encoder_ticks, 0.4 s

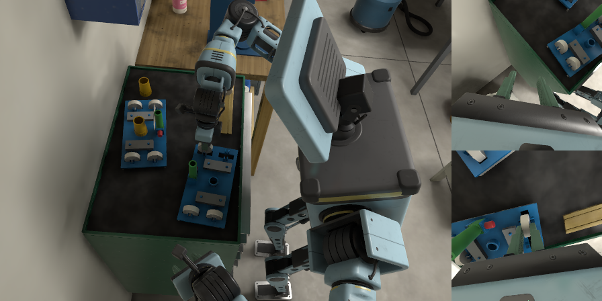R joints 129 33 -103 117 -77 81 -92, 404 -116 71, 0 -1 -100, -12 -99 1, 15. L joints 140 81 -110 128 102 -60 -6, 424 282 124, 35 -44 -83, -79 -61 -1, 44. Torso joints 457. Base. Camera 381 518 1023, -4 -54 -84, -100 -4 7
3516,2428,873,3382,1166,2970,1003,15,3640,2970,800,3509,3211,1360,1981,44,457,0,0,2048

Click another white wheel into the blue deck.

3502,2429,865,3387,1148,2960,1007,0,3640,2970,800,3509,3211,1360,1980,44,457,0,0,2048
